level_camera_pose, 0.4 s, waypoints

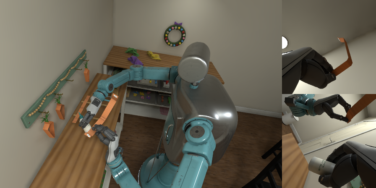R -194 622 503, -47 78 -41, 3 -45 -89, 27, tips 15 23 124, 20 67 125, 4 64 125. L -106 503 389, -83 -39 40, -39 92 9, 0, tips 16 -42 122, 21 -51 123, 5 -53 123. Base. Camera 825, 9 62 78, 99 -14 0
R452656376453578459503455411027t500500500i500500500m500500500 L473626347417461540461592509000t500500500i500500500m500500500 B500500500

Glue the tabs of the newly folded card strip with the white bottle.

R454669368426564480511481402013t502507499i500494498m500499500 Lt504472486i498522487m499508495
